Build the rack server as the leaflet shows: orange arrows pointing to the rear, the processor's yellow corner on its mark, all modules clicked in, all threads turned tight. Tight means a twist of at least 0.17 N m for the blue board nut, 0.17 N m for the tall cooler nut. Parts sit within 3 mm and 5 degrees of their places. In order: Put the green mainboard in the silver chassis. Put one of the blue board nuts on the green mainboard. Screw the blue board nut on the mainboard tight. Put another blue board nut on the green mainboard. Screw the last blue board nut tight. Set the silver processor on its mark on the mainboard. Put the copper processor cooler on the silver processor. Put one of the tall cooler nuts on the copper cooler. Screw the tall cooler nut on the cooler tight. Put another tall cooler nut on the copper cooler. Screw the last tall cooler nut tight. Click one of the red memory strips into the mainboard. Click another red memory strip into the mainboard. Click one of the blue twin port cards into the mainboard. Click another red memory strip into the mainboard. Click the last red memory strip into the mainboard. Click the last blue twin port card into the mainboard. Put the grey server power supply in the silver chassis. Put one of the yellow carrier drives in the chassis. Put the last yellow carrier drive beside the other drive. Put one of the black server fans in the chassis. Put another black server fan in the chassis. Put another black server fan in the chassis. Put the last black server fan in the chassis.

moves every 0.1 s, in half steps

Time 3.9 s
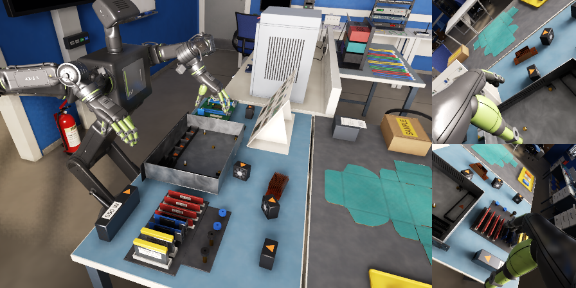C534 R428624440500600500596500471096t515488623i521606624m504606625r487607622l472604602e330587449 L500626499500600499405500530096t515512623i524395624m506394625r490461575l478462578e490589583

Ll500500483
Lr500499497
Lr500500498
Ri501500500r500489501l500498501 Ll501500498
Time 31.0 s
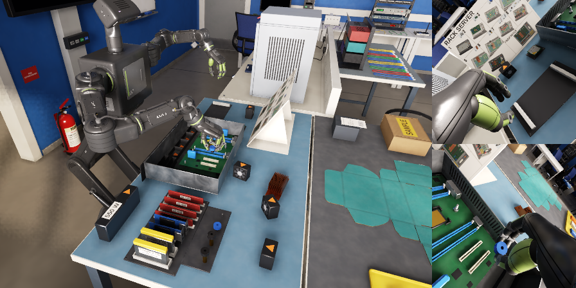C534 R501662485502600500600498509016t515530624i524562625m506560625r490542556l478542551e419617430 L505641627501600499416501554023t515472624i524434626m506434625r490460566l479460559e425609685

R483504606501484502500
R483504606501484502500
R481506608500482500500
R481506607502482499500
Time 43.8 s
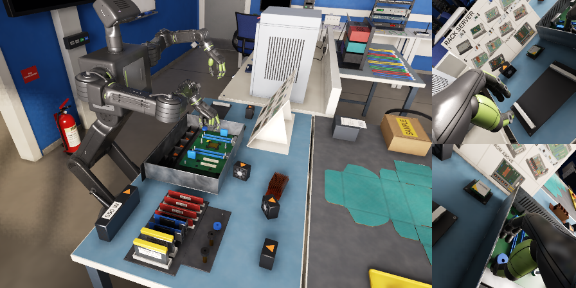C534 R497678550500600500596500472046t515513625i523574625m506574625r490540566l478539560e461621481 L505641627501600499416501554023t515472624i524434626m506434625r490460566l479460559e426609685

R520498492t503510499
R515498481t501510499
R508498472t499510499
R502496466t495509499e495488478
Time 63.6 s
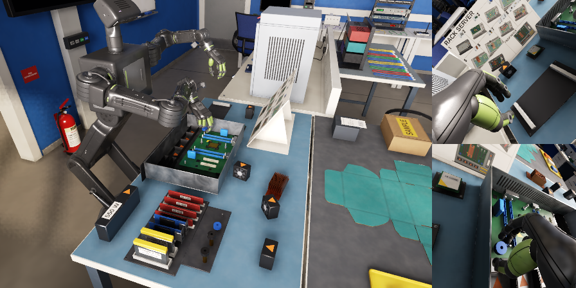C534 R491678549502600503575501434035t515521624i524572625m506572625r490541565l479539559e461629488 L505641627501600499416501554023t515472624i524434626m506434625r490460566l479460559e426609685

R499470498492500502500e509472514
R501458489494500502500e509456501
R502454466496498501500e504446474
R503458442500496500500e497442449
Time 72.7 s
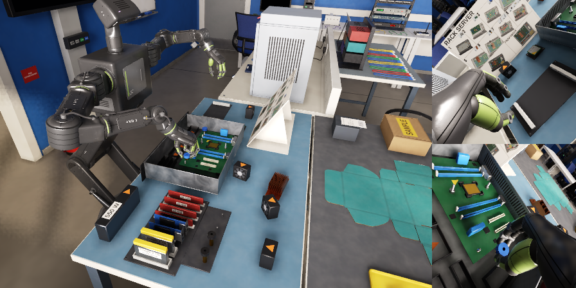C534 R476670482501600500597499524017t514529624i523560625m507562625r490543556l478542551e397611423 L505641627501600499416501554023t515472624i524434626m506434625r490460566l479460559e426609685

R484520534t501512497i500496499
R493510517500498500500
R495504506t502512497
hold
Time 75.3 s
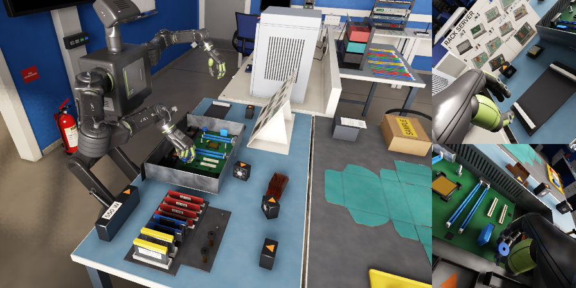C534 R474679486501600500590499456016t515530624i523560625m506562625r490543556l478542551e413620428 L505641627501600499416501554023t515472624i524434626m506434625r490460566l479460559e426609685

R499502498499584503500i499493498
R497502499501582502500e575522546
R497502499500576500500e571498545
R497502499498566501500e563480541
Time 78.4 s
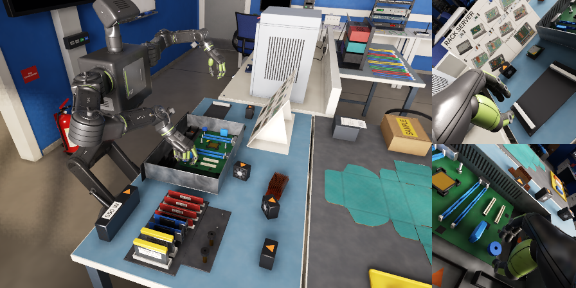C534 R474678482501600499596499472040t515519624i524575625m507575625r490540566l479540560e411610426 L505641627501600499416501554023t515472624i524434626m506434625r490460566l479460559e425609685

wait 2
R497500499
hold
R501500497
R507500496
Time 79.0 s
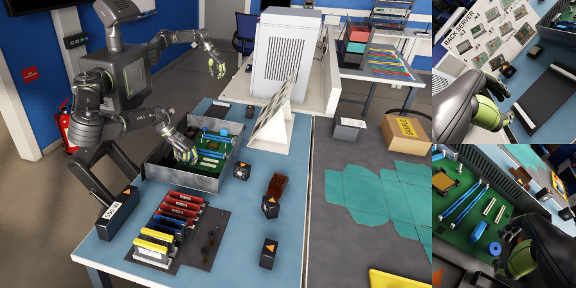C534 R475678482501600500596499472040t515519624i524575625m507575625r490540566l479540560e410610426 L505641627501600499416501554023t515472624i524434626m506434625r490460566l479460559e425609685

R513500500500502500500
R512500513
R513500521
R513498523
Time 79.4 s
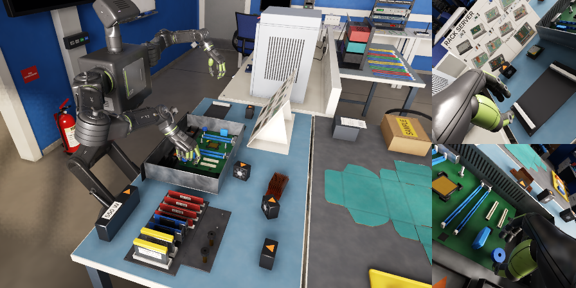C534 R477679485501600500596499471045t511515624i524575625m507575625r490540566l479540560e414611428 L505641627501600499416501554023t515472624i524434626m506434625r490460566l479460559e426609685

R516496518t504504501
R522498510t505507501
R522498497t505509500e514494506
R519498486t503511499e500490500
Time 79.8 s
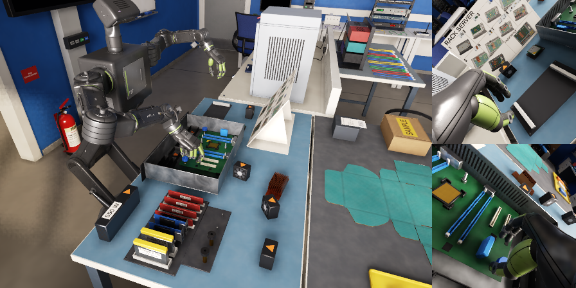C534 R481679487501600500596499471046t519514625i524575625m507575625r490540566l479540560e419610430 L505641627501600499416501554023t515472624i524434626m506434625r490460566l479460559e425609685

R514498477t500511499
R505498469t496511499
R499496465t493508499
R498492461t489505499
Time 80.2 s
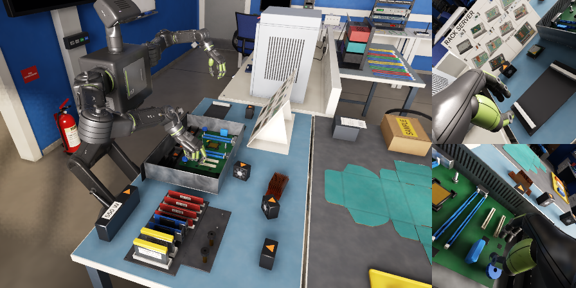C534 R483678482501600500596499471031t521529623i524575625m507575625r490540566l479540560e416610428 L505641627501600499416501554023t515472624i524434626m506434625r490460566l479460559e425609685

R486492469t488498500
R471488482t494494500
R466494500t499493501
R470506518t502494501
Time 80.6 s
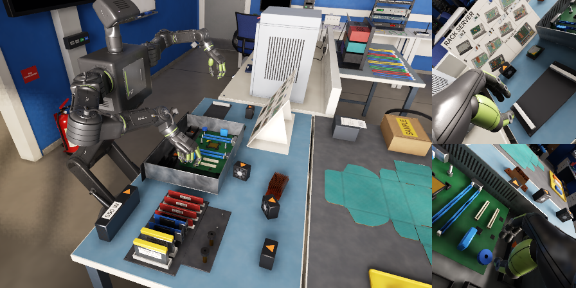C534 R477677479501600500596499471038t513522624i524575625m507575625r490540566l479540560e409609426 L505640627501600499416501554023t515472624i524434626m506434625r490460566l479460559e426609685

R483512526
R502508527
R512502524
R513498523e533496513
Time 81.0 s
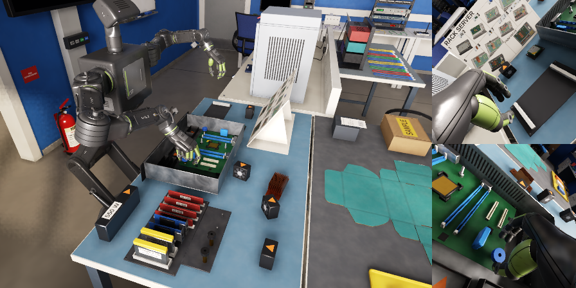C534 R477679485501600500596499471045t512515625i524575625m507575625r490540566l479540560e414611428 L505641627501600499416501554023t515472624i524434626m506434625r490460566l479460559e426609685

R516496518t504504499e529492512
R521496508t505506499
R522498497t504508499
R521498487t503510499
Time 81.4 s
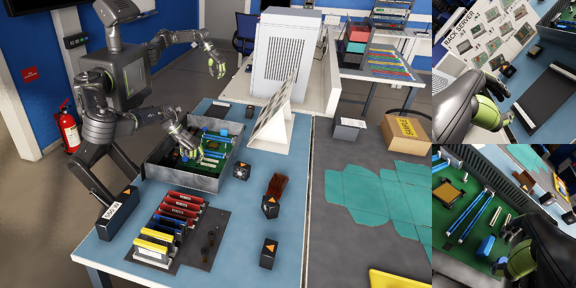C534 R481679487501600500596499471046t518513624i524575625m507575625r490540566l479540560e419610430 L505641627501600499416501554023t515472624i524434626m506434625r490460566l479460559e425609685

R514498477t500511499
R505498469t497511499
R501496462t493510499
R500494460t489506500
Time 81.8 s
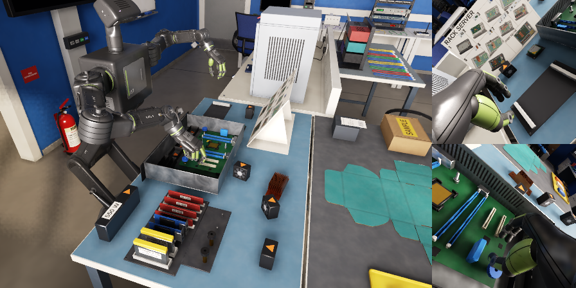C534 R483678482501600500596499471032t523528623i524575625m507575625r490540566l479540560e416610428 L505641628501600499416501554023t515472624i524434626m506434625r490460566l479460559e425609685

R489492466t487500500
R471488480t492496501
R466492498t499494501
R470506518t501494501
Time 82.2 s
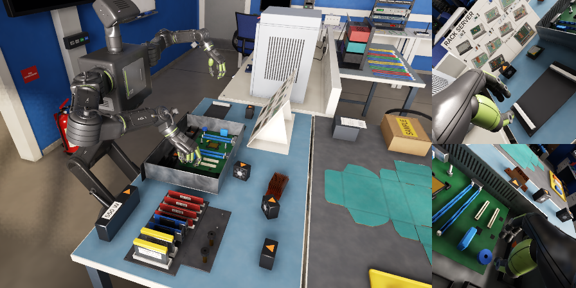C534 R477677479501600500596499471037t513523624i524575625m507575625r490540566l479540560e409609426 L505640627501600499416501554023t515472624i524434626m506434625r490460566l479460559e426609685

R484512528
R500508527e533502511
R512502524t501499500e533496513
R515498521t502501500
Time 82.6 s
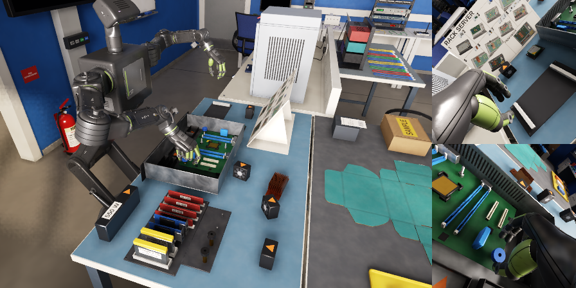C534 R477679485501600500596499471045t511515625i524575625m507575625r490540566l479540560e414610428 L505641627501600499416501554023t515472624i524434626m506434625r490460566l479460559e426609685

R516496518t505504500
R522498510
R522498497t505508499
R519498486t503510499
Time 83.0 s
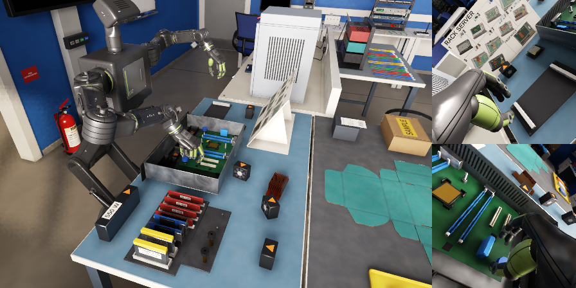C534 R481679487501600500596499471046t519514625i524575625m507575625r490540566l479540560e419610430 L505641627501600499416501554023t515472624i524434626m506434625r490460566l479460559e425609685

R514498477t500511499
R507498469t497510499
R501496462t493509499
R498494461
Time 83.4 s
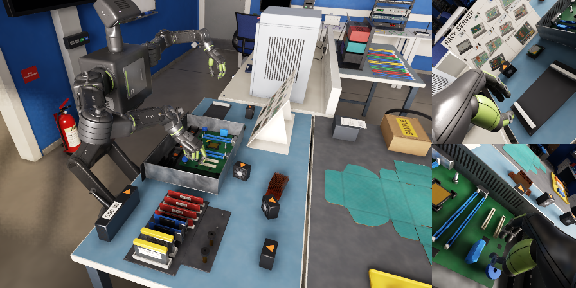C534 R483678482501600500596499471031t522528623i524575625m507575625r490540566l479540560e416610428 L505641628501600499416501554023t515472624i524434626m506434625r490460566l479460559e425609685

R485494467t487499500
R471490482t492495500
R466494500t498494501
R472506517t502494501e500500500
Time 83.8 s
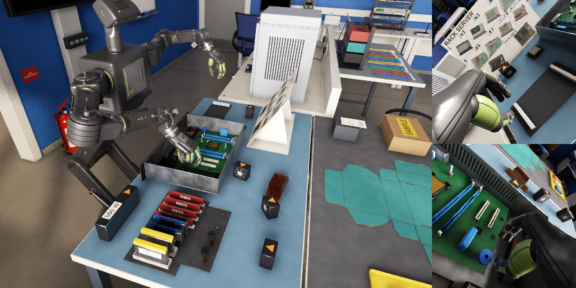C534 R477677479501600500596499471037t513523624i524575625m507575625r490540566l479540560e409610426 L505640627501600499416501554023t515472624i524434626m506434625r490460566l479460559e426609685

R483512526
R500506527
R510502524
R515498521t503501500
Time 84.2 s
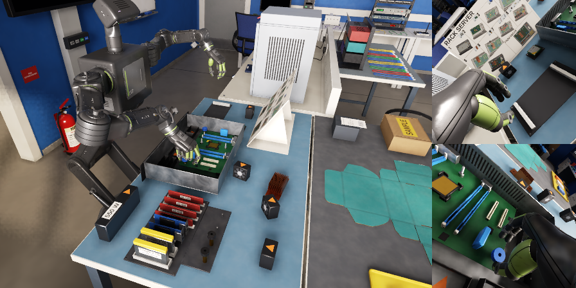C534 R477679485501600500596499471044t512515624i524575625m507575625r490540566l479540560e414610428 L505641627501600499416501554023t515472624i524434626m506434625r490460566l479460559e426609685

R517498516
R522498510t505506500
R523498499t504509499
R521498487t503510499
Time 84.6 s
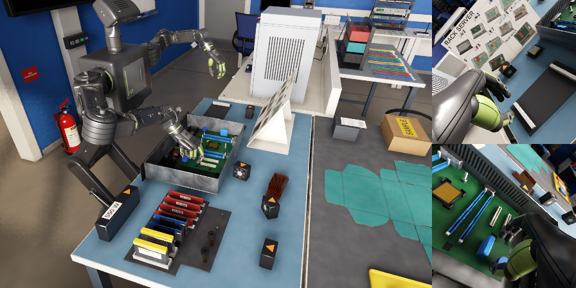C534 R481679487501600500596499471046t518513625i524575625m507575625r490540566l479540560e418611430 L505641627501600499416501554023t515472624i524434626m506434625r490460566l479460559e425609685

R514498477t500511499
R505498469t497511499
R501496462t493509499
R500492458
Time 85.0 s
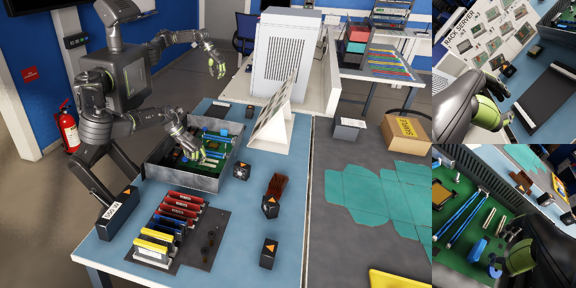C534 R483678482501600500596499471032t524528623i524575625m507575625r490540566l479540560e416610428 L505641628501600499416501554023t515472624i524434626m506434625r490460566l479460559e425609685

R489492464t487500500
R473492479t491496500e470492491
R466494500t498494501e481492493
R470504518t501494501
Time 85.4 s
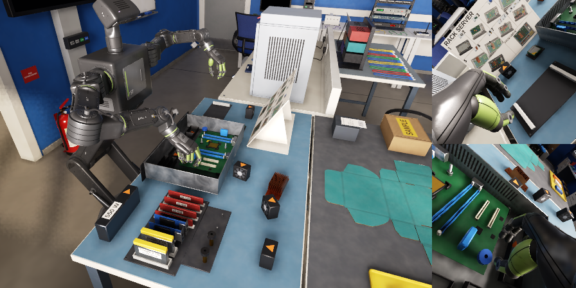C534 R477677479501600500596499471037t513523624i524575625m507575625r490540566l479540560e409609426 L505640627501600499416501554023t515472624i524434626m506434625r490460566l479460559e426609685

R483510526
R500508527
R512502524t501499500
R515500522
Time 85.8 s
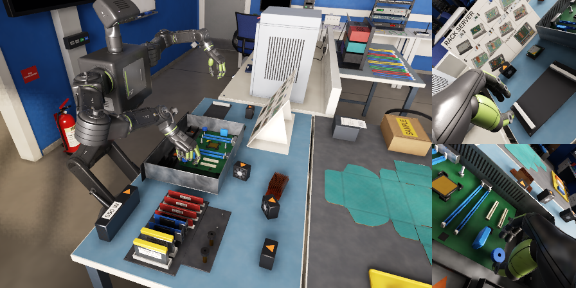C534 R477679485501600500596499471045t512515624i524575625m507575625r490540566l479540560e414610428 L505641627501600499416501554023t515472624i524434626m506434625r490460566l479460559e426609685

R516498518t504504500
R522496510t505506500
R522496497t504508500
R521498485t503510499
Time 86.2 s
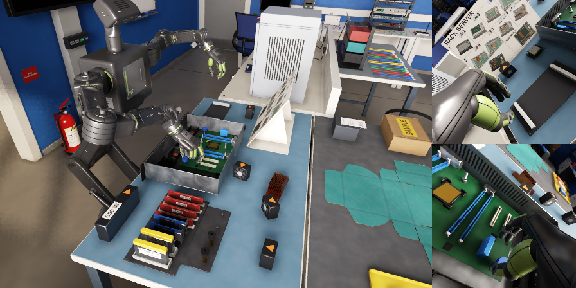C534 R481679487501600500596499471046t518514625i524575625m507575625r490540566l479540560e418611430 L505641627501600499416501554023t515472624i524434626m506434625r490460566l479460559e425609685

R514498477t500511499
R507498469t497511499
R501496462t493508499
R498494461
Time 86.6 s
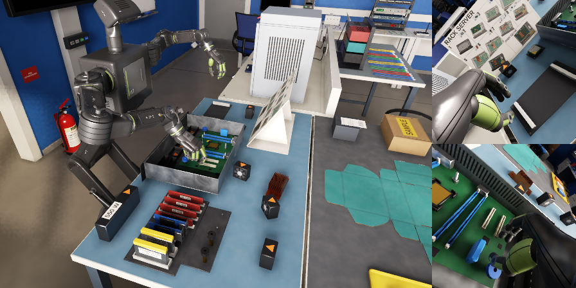C534 R483678482501600500596499471031t522528623i524575625m507575625r490540566l479540560e416610428 L505641628501600499416501554023t515472624i524434626m506434625r490460566l479460559e425609685

R487488466t487499500
R473478479t492495500e467484489
R472476492t498494501
R483488499t502494501
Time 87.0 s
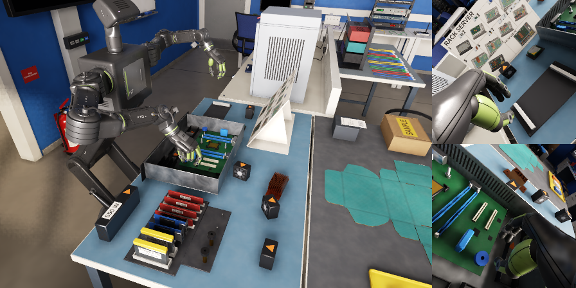C534 R478675478501600500596499471037t513523624i524575625m507575625r490540566l479540560e409608426 L505640627501600499416501554023t515472624i524434626m506434625r490460566l479460559e426609685

hold
hold
hold
R489514512
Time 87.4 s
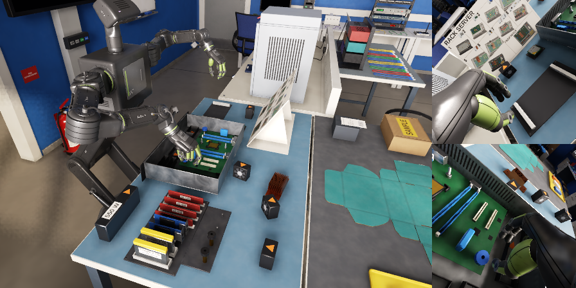C534 R478675479501600500596499471040t515520624i524575625m507575625r490540566l479540560e408608426 L505641627501600499416501554023t515472624i524434626m506434625r490460566l479460559e426609685

R482528524
R492522528
R506506525
R512498524
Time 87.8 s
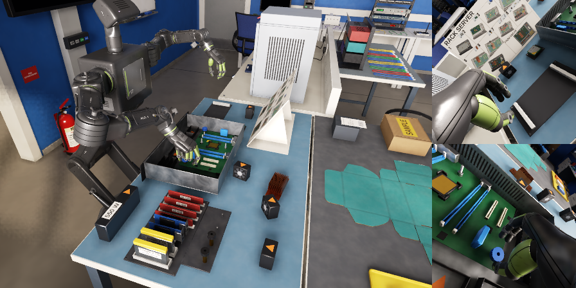C534 R477679484501600500596499471044t512516625i524575625m507575625r490540566l479540560e413611427 L505641627501600499416501554023t515472624i524434626m506434625r490460566l479460559e426609685

R515498521t503503500
R519498515t504505500
R524498503t505507499
R522498491t503509499
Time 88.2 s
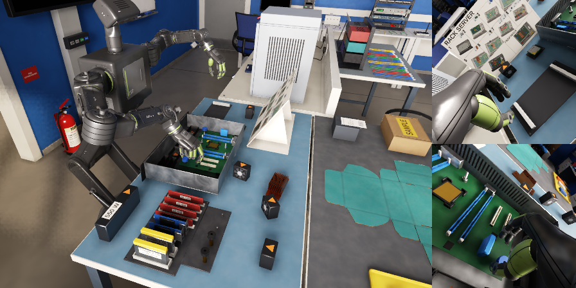C534 R480679487501600500596499471046t518514625i524575625m507575625r490540566l479540560e418611430 L505641627501600499416501554023t515472624i524434626m506434625r490460566l479460559e425609685

R517496480t501510499
R508496472t498510499e485492492
R502498466t495508499e476490491
R501494462t491507499
